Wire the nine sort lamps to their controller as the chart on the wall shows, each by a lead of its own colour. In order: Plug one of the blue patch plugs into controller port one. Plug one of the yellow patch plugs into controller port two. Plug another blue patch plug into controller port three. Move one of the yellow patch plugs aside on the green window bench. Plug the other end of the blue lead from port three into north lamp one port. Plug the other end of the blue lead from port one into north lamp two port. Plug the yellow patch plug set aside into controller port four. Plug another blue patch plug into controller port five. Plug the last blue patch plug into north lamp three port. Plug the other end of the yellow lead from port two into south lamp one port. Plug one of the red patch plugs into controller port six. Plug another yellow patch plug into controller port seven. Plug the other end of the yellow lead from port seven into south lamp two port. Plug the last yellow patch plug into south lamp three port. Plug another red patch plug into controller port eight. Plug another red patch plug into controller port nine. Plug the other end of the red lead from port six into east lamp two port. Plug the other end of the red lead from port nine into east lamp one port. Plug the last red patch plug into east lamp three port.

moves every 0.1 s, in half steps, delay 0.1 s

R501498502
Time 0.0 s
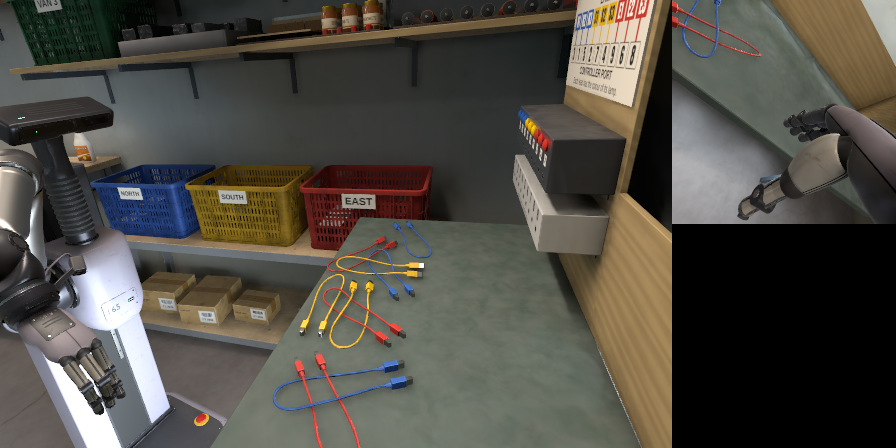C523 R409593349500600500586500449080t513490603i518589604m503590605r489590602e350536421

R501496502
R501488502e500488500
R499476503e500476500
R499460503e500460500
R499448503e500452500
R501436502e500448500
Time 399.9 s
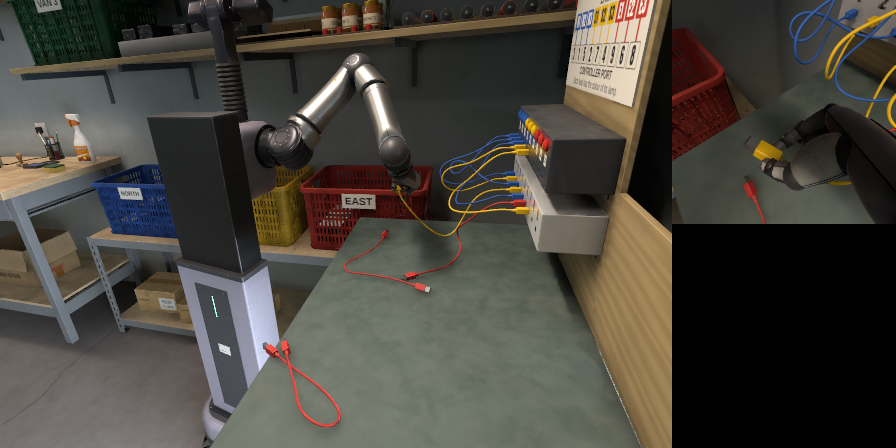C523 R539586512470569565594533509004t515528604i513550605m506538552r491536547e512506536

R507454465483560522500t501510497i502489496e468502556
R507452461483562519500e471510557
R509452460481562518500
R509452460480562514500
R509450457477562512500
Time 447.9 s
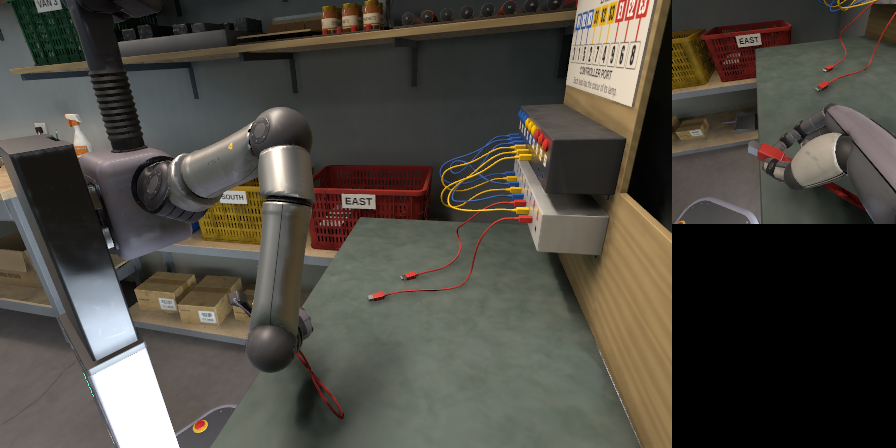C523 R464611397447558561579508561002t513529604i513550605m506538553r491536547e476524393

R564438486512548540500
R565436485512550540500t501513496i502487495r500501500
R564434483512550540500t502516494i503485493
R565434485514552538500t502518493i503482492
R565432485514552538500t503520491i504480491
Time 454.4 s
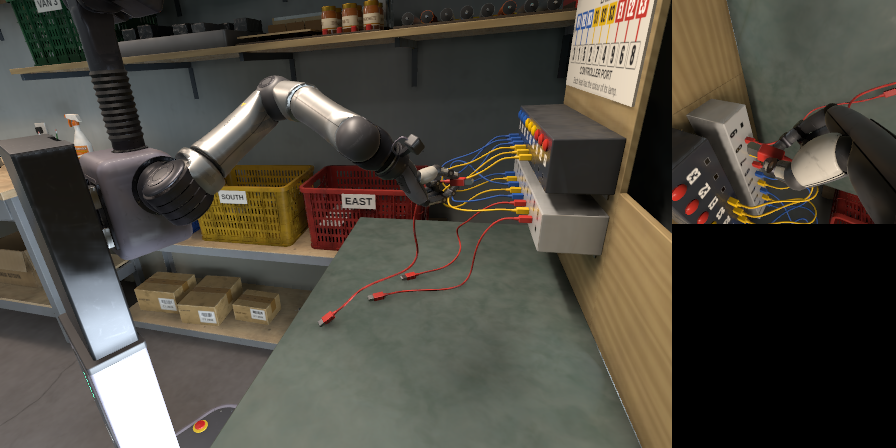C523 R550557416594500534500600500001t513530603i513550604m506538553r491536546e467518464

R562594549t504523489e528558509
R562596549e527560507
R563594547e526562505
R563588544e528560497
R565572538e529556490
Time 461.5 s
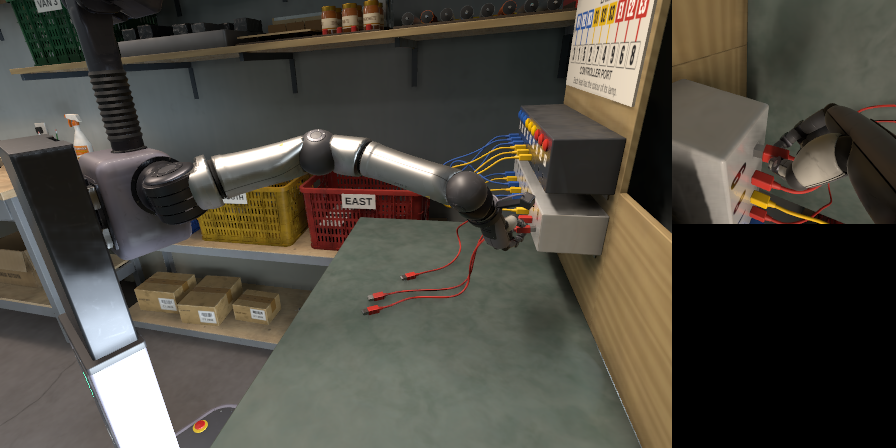C523 R587585427585510552491599495000t509533602i513551605m506538553r491536547e487541442

R498494504
Rt510530483
hold
R500494500
hold
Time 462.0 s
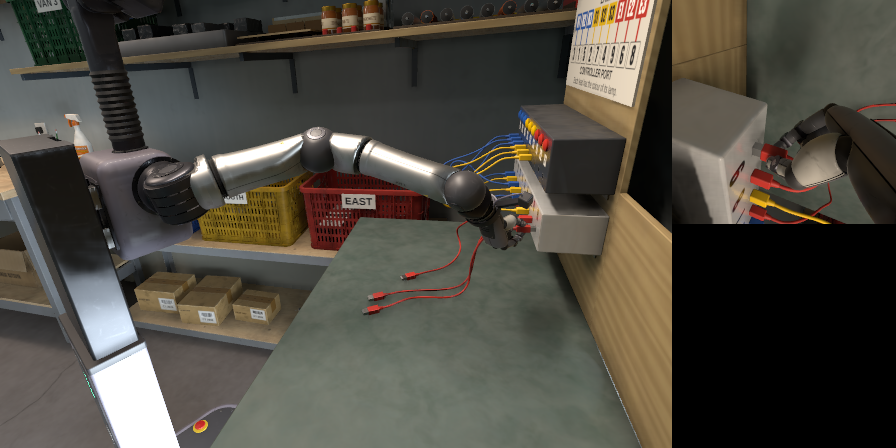C523 R587584427585510552491599495000t511532603i513551605m506538553r491536547e486540443

R501496497e502506499
Re502506499
hold
R504498500
R506498499
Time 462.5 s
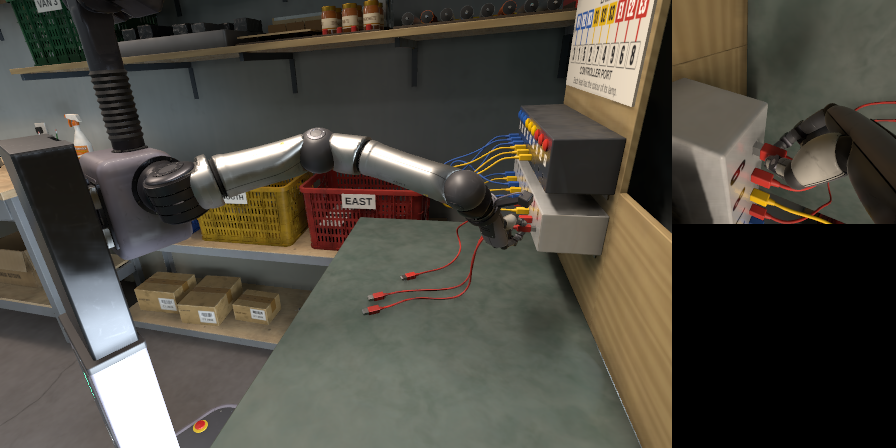C523 R586584427585510552491599495000t512532603i513551605m506538553r491536547e487541443

R510498497
R511498496
R510498497
Ri509464476
R508498498
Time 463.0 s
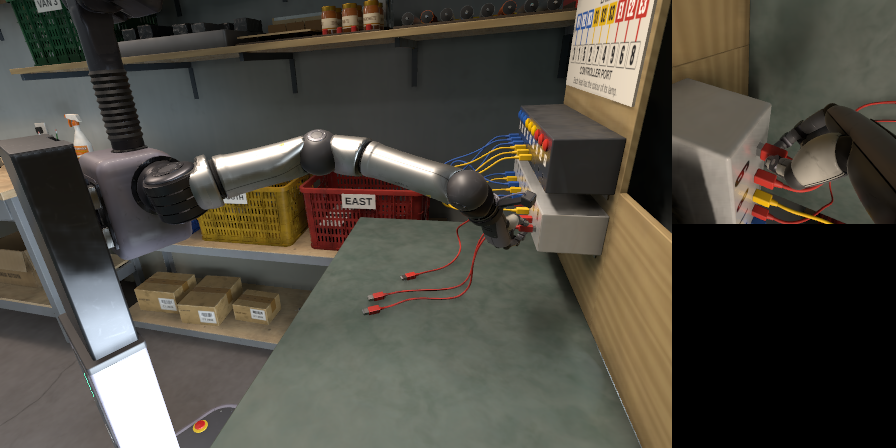C523 R588584427585510552491599495000t512532603i513551605m506538553r491536547e487541442

hold
hold
hold
R504498500t504517493i504479491
R502498499t501500500i500499500
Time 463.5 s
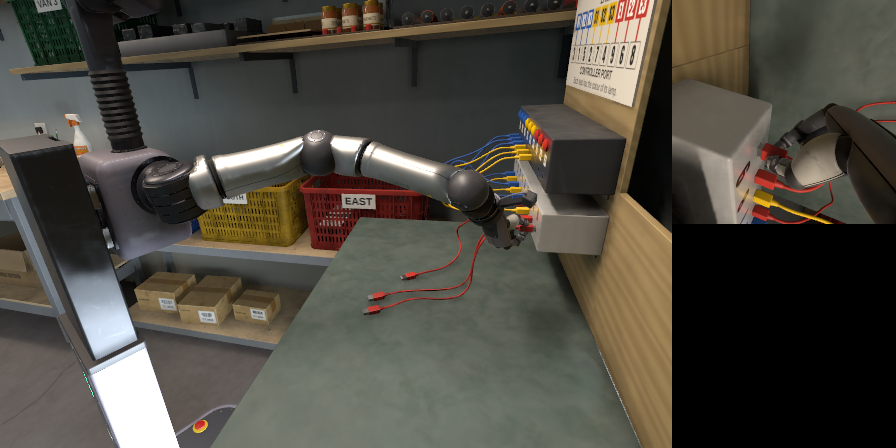C523 R588584427585510552491599495000t512532603i513551605m506538553r491536547e487541441

R498498501t500499500i500502500
R497498502t501498500i500503500
R493498504501502497500t500497500i500503500
R491498505503504494500i500502500
R488500507507510489500t500497500
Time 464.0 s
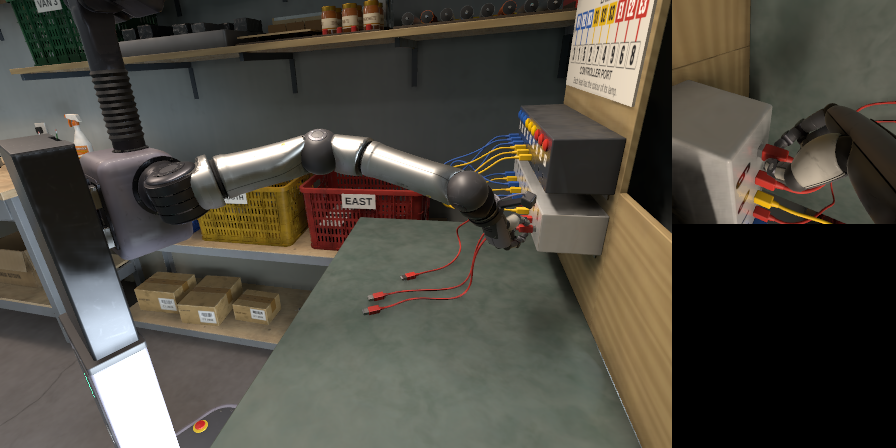C523 R587584427586509551492600495005t511529603i513555605m506538553r491536547e487540443

R485502506509514483500t501496501i500499500m500499504r500499503e488496535
R487502505508512486500t501496501i500499500m500498506r500498505
Rt501496501m500499507r500498506
R496498500i500501500r500498505
Rm500501504
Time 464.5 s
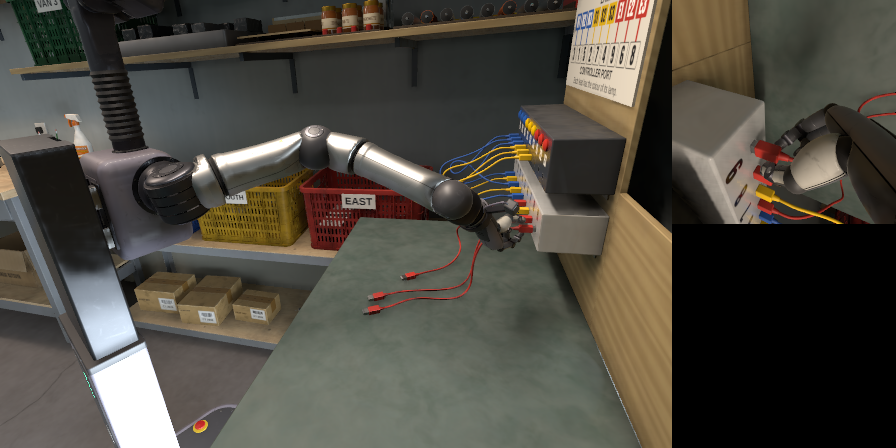C523 R586584428589500545500600500009t512524604i513555605m506536559r492534553e485540448

Rm500500502r500500502
Rm500500502
Rr500500501
Ri500499500
hold
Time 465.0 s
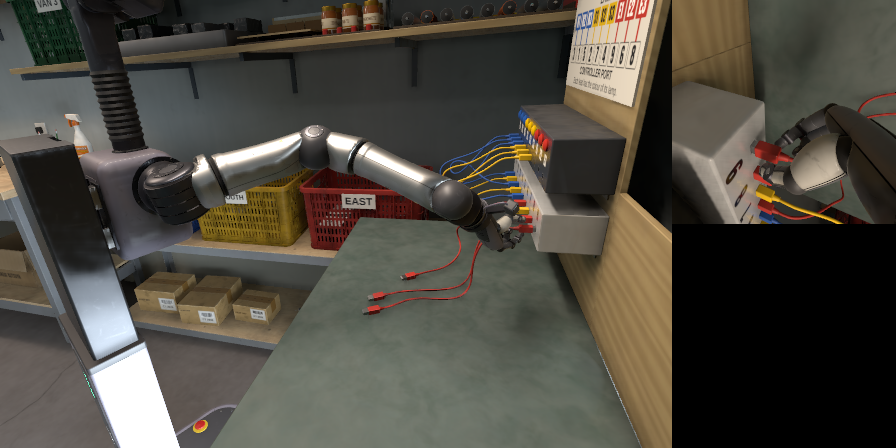C523 R586584427589500545500600500010t512523604i513556605m506536562r492534555e485540448

Rt500504500i500495500
R497498499i500495500
R497500499t500504500i500494500
Rt500504500i500499499
Rt500504500
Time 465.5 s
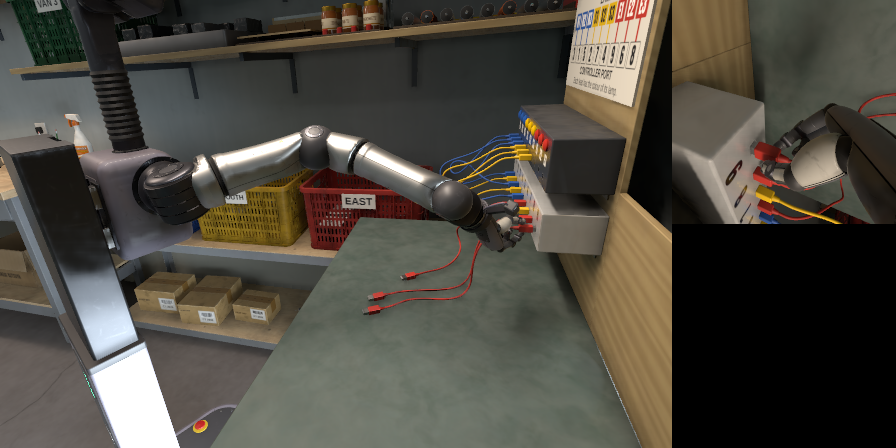C523 R586585427589500545500600500004t513527604i513552606m506536562r492534555e485540448

hold
R499496498t500504499i501493499
R503496498t502518492i504478492m500500498r500500498
R508496498t505531483i507467482m500500497
R511496496t505535479i508464477r500500497
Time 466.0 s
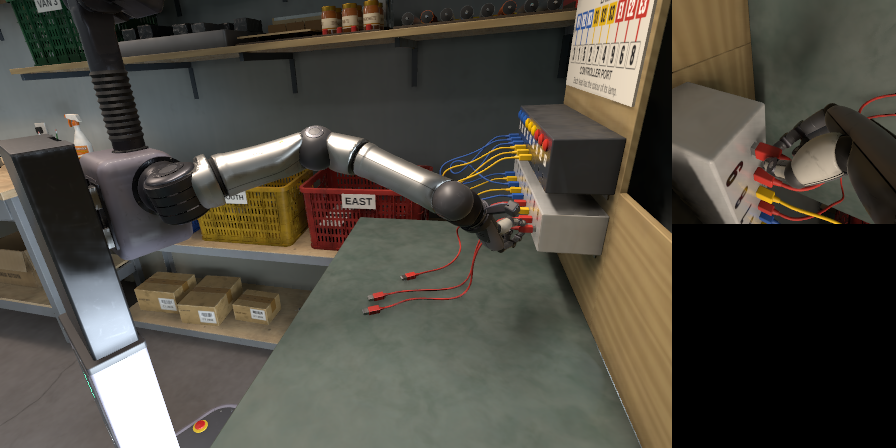C523 R586585427589500545500600500000t512531604i513550605m506537560r492534554e485540447

R515496494t506534480m500500497
R518494492m500500497r500500498
R521494492t507533480i508464477r500500498
R521494492i508463477m500500497r500500498
R522496494
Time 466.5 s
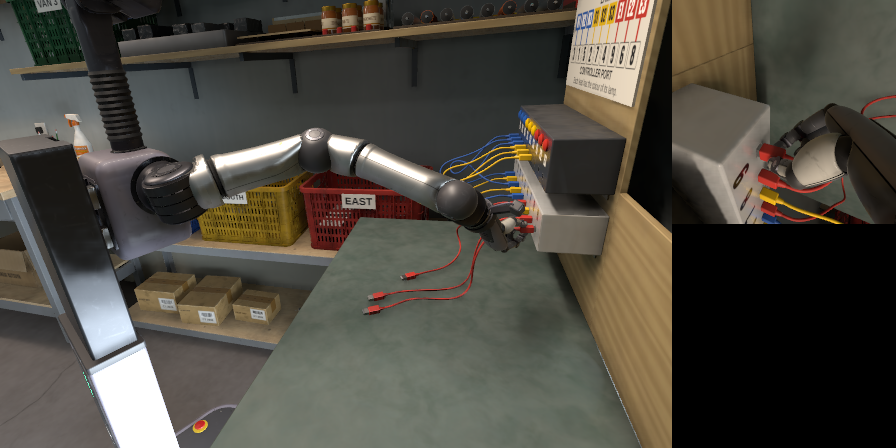C523 R588584426589500546499600501000t509533603i513552605m506537557r492534551e486541444

R516496495m500500497r500500498
hold
hold
Rt508526487i507468483m500501499r500501499
R508496498t503511496i502486496m500501500r500501500
R504496500t500499500i500501500m500500501r500500501
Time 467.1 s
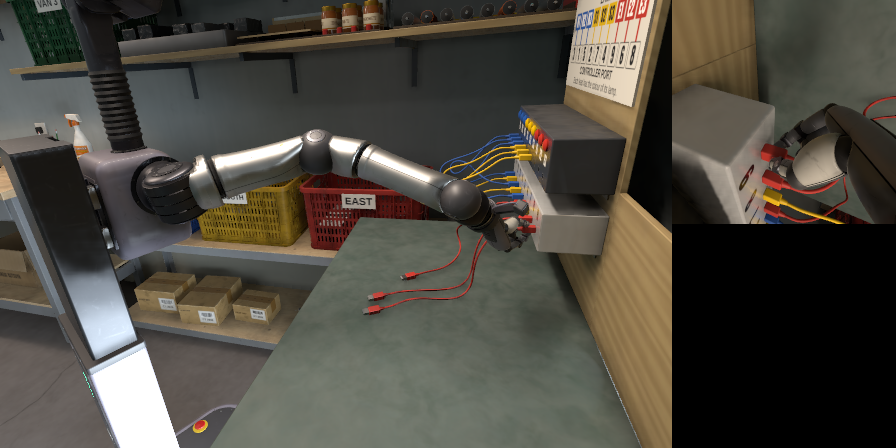C523 R589584426589500546499600501000t507533602i513552606m506537553r492534549e487541443

R500498500t501498500i500502500
R494498501t501497500i500503499
R485498502t501496500i500503500
R469496502i500503500
R455496499498500501500i500501500
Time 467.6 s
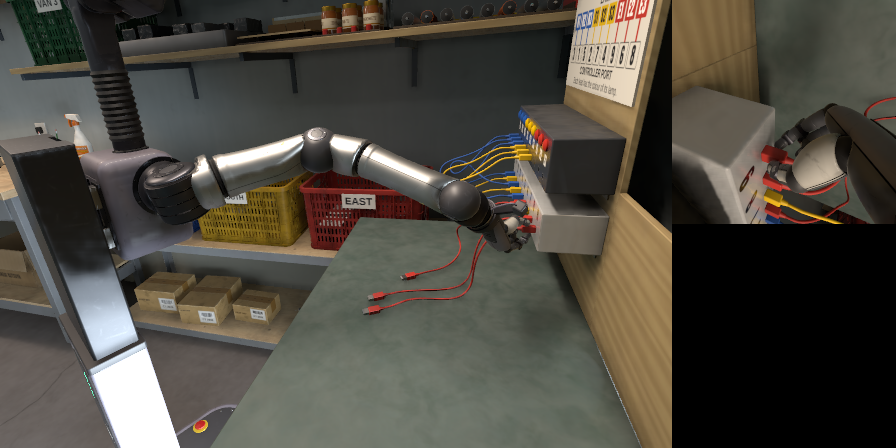C523 R587584426589500545500600500005t508529602i513557606m506537555r492534550e486540445

R434498499495496503500t502496501m500500503r500500502e482478541
R419498501489490504500t503496502i500499500m500500505r500500504e477478548
R413498505480480509500t504496502i500499500m499500505r500500504e475478548
R415496509473472514500t503497501m499500502r500500504e479482538
R422494506465464519500m500500502e483492531
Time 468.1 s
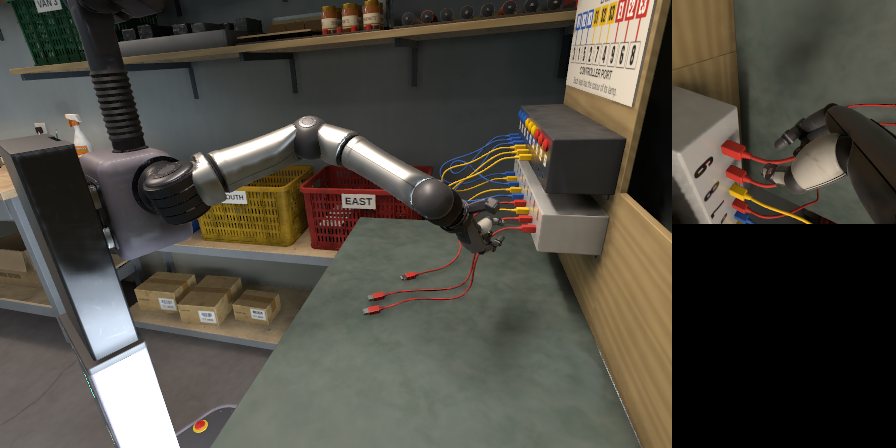C523 R572585426585509553496599491010t511524604i513556606m505537559r492534554e481535455

R432496503459458522500m500500502
R439496499457454525500m500500503
R444496496457452525500
R447494497458452527500
R447494497460452526500e500512507
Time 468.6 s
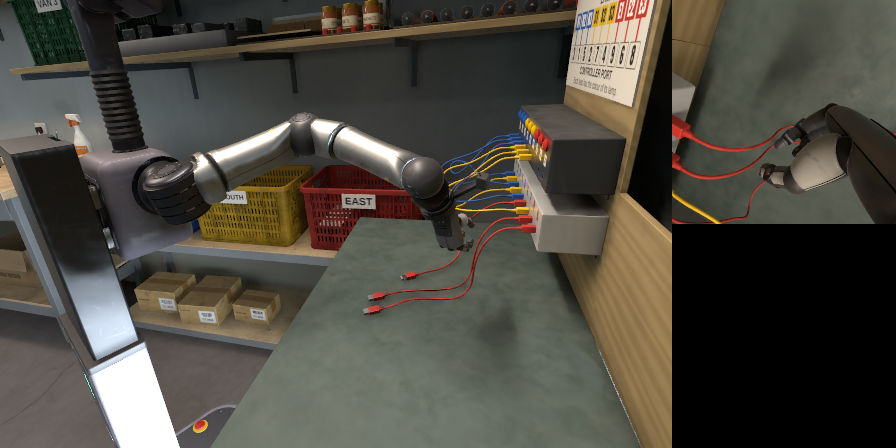C523 R558585427560540569488590459011t512523604i513556606m505536562r492534555e479534458

R447494497461452528500e497514511
R447496497462452527500e497516511
R446496499464450526500e497512511
R446496499464448526500e495516515
R446496499467446527500
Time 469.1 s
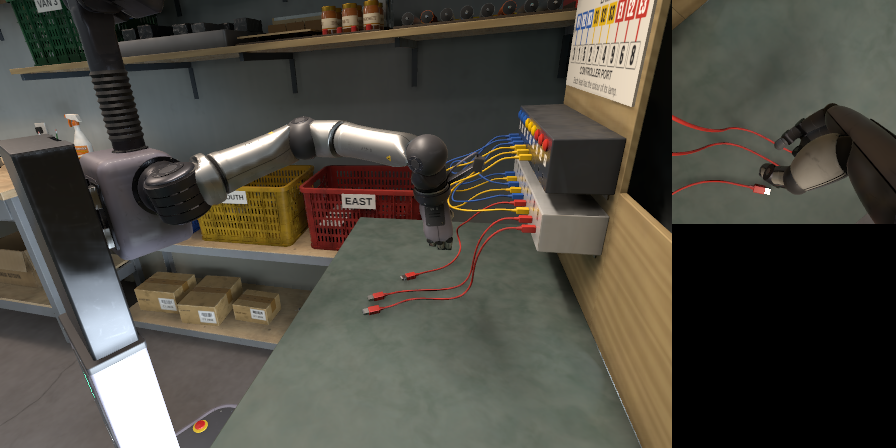C523 R546585426524568569492572432011t512523604i513556606m505537562r492534555e478537461

R446498499470446527500
R444498500473444525500
R444498500475444524500
R443498501479442524500e486518524
R443500501482440525500
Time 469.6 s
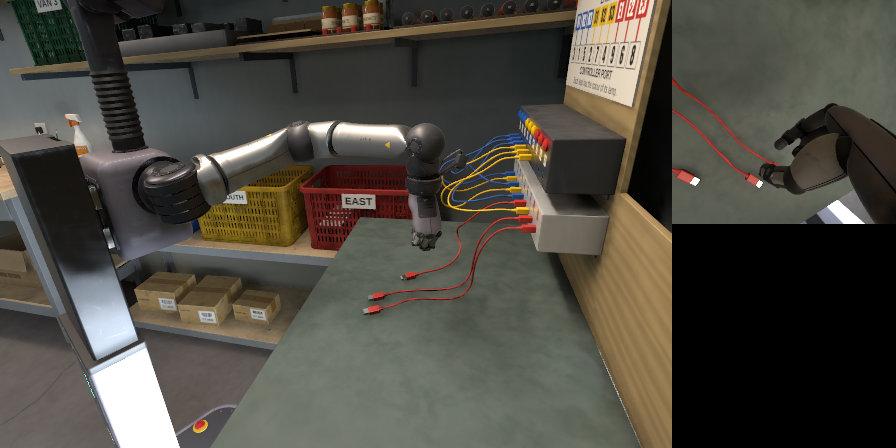C523 R533586425484582555511557419011t512523604i513556606m505537562r492534555e476540465

R443502501485438523500
R443502501487436522500
R443502499492436518500e476510530
R444504496496434516500
R453508491500434516500
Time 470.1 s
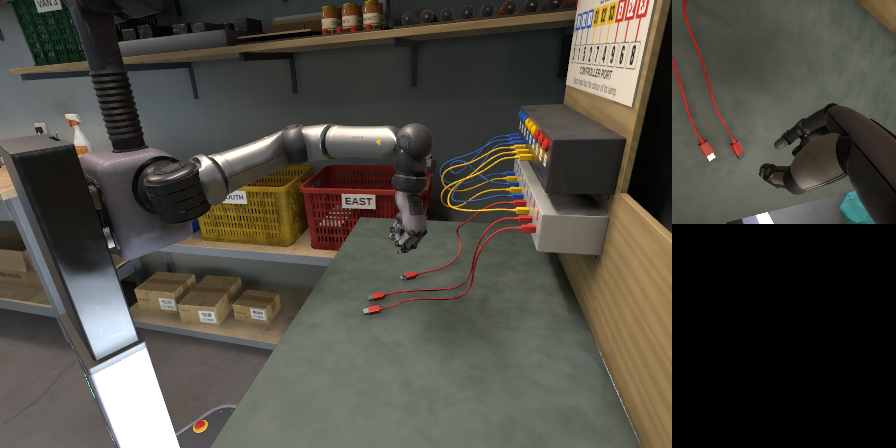C523 R521587425451581533540554426011t512523604i513556606m505537562r492534555e472542471

R459510485504434514500
R468514477507434512500
R473516470510434508500e498498501
R481520465513434506500
R485522460515434505500
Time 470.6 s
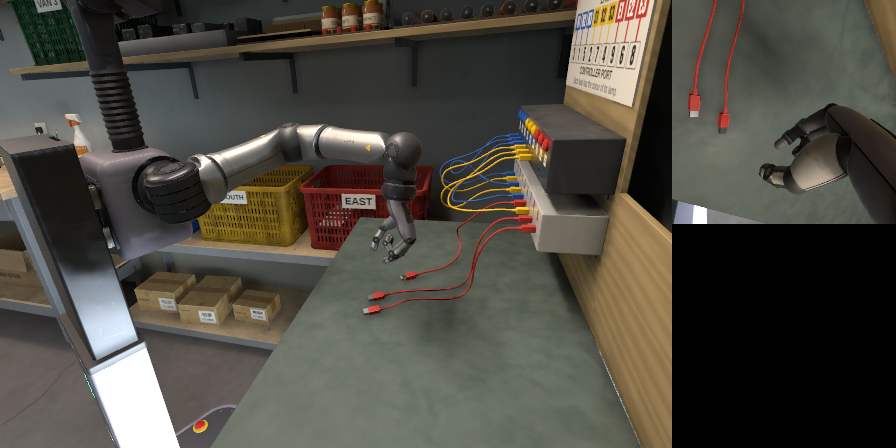C523 R514590419435575508565561455011t512523604i513556606m505537562r492534555e470541473

R489524458518436503500
R488524456520436502500
R488522456523436500500e522478466
R489522458525436499500e525478460
R489520458527438498500e526480457
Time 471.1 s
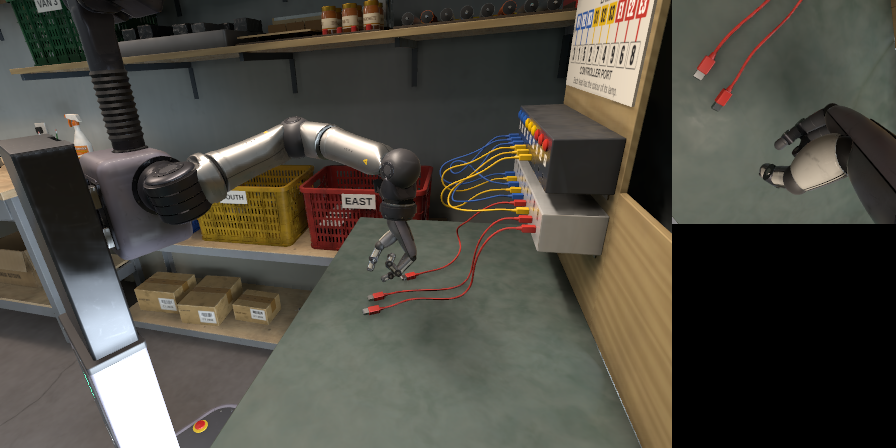C523 R512595409434574489575566499011t512523604i513556606m505537562r492534555e474536466

R489520458528440497500
R487518459530440496500
R487520459532440495500
R488518460534440494500e526476431
R488518460534442494500e526482426
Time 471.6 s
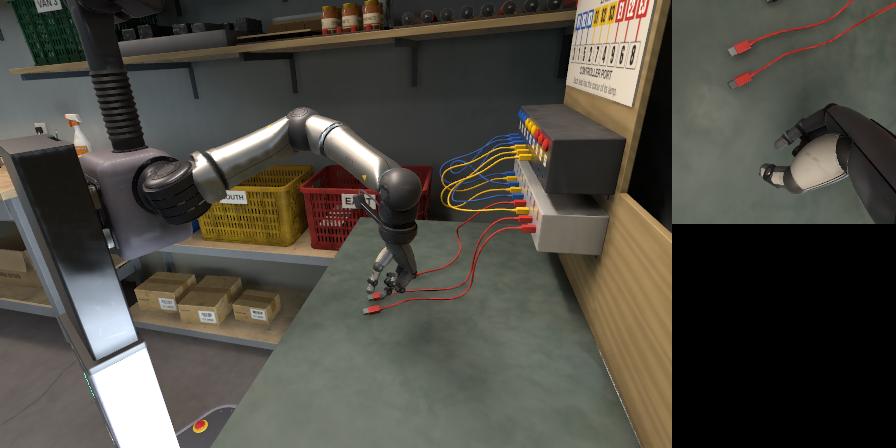C523 R510599401442579479569561540011t512523604i513556606m505537562r492534555e479532457

R488518460535442493500e524484423
R488518460535444493500e524490418
R488518460537444492500e522494415
R490518459537444492500e518500413
R489516458537444492500e515506412
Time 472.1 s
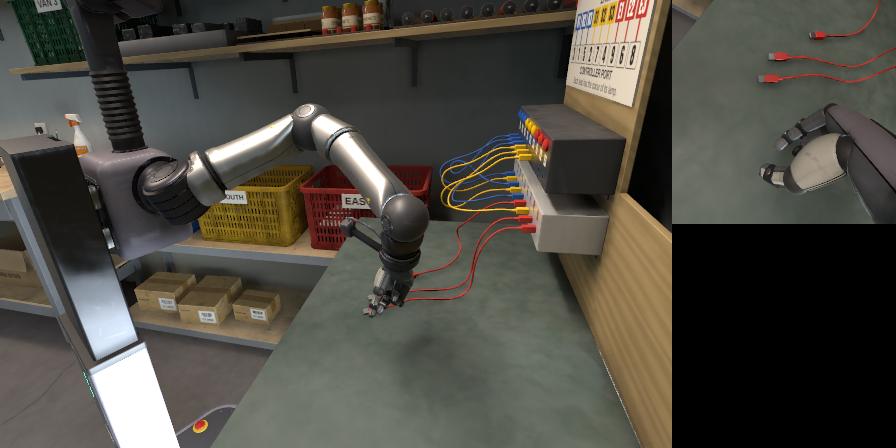C523 R508604391457588480542539582011t512523604i513556606m505537562r492534555e485528437

R490516459539444491500e512512411
R488516460539446491500
R488518460539446491500
R490518459537446492500
R490518459537446492500e493524402
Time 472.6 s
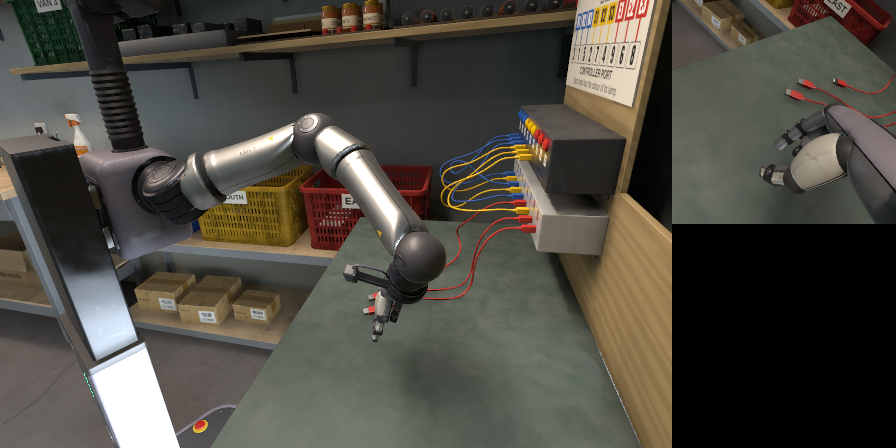C523 R507608383468594491507511599011t512523604i513556606m505537562r492534555e487532419

R490516464534450491500e486518401
R491514468531456493500e479514406
R493510476524466493500e482514427
R495506484516478495500e486512448
R498502492508488498500
